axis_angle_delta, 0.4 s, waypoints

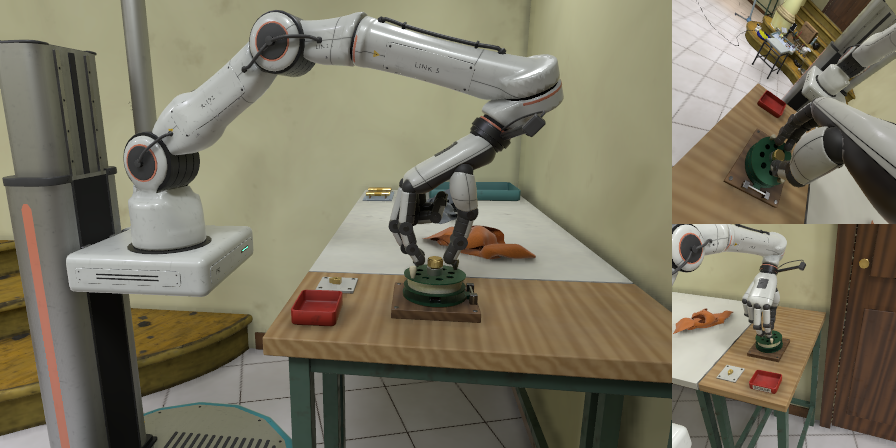R 607 -161 93, 0 0 -100, -100 1 0, 28, tips 21 41 177, 33 91 178, 8 91 178, -14 57 94, -30 55 85. Base. Camera 563 -911 310, -15 96 -22, 99 15 -2

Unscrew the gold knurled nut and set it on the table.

position: 0.0 0.1 -0.4; rotation: 0.89 0.08 0.46 0.2; gripper: 1.9; thumb: 0.0 0.6 0.0; index: 0.0 -0.6 0.0; middle: 0.1 -0.5 0.0; ring: 0.0 0.0 -0.1; little: 0.0 0.0 0.0
base: 0.0 0.0 0.0
